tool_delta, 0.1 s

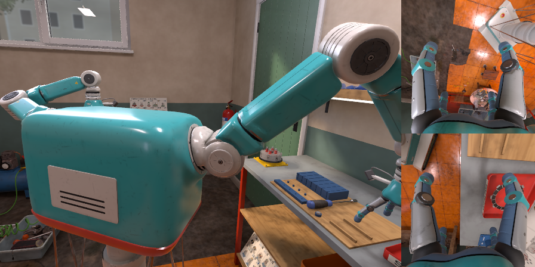R 489 343 451, -1 100 0, 89 1 -46, 126, tips 0 -78 120, 77 0 120, 0 78 120, -78 0 120. L -465 220 939, 0 100 0, 95 0 -32, 126, tips 0 73 123, 73 0 123, 0 -73 123, -73 0 123. Base. Camera 482, 1 24 97, 100 -3 0

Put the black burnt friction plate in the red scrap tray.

done
